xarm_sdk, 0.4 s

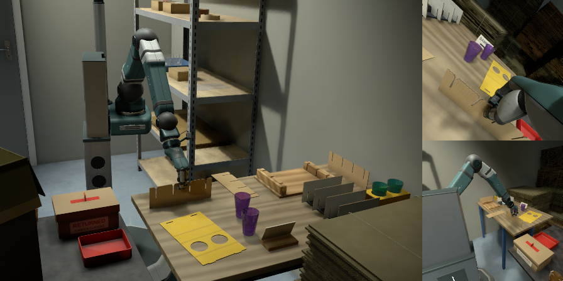R 190 -572 75, 2 1 -100, 17 -99 0, 0, tips 15 39 124, 21 53 126, 4 54 125. Base. Camera -93 -1954 760, 25 91 -34, 97 -25 4
arm.set_servo_cartesian([190.0, -571.5, 74.5, -179.8, -1.1, 9.8])
arm.set_gripper_position(0)
arm.move_thumb(15.2, 38.6, 124.4)
arm.move_index(21.0, 52.6, 125.8)
arm.move_middle(4.1, 53.9, 125.0)
base.move(0.0, 0.0, 0.0)

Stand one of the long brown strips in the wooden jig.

arm.set_servo_cartesian([189.9, -571.7, 94.6, -179.7, -1.1, 9.8])
arm.move_thumb(16.3, 49.4, 120.3)
arm.move_index(19.9, 44.3, 122.7)
arm.move_middle(4.1, 51.0, 123.5)
base.move(0.1, 0.0, 0.0)
